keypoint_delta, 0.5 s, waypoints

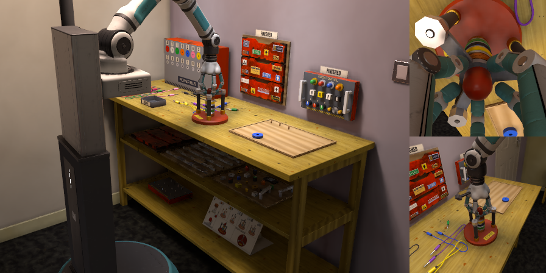R 34 550 2153, 0 100 0, 82 0 -57, 45, tips 0 -31 147, 29 -9 147, 18 24 146, -18 24 147, -29 -9 147. Base. Camera 704, 0 35 94, 100 -1 0

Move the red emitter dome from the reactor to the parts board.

R499500500513500492489500509t500509500i493503500m496495500r505493500l507503500 B500500500
